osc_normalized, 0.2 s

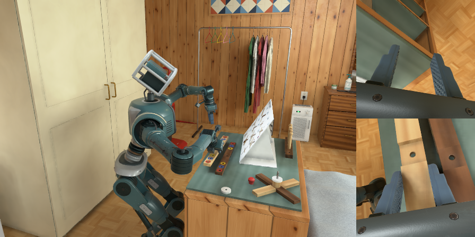R 387 -74 904, 25 68 -69, 94 -35 -1, 35. L 387 272 959, 14 5 -99, -16 99 2, 44. Base. Camera 245 -1465 1544, -4 95 -31, 100 4 -1

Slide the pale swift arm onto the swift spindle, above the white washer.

[-0.095, -0.233, 0.040, 0.006, 0.022, -0.025, 0.98, 0.000, 0.000, 0.000, 0.000, 0.000, 0.000, 0.19, 0.000, 0.000, 0.000]
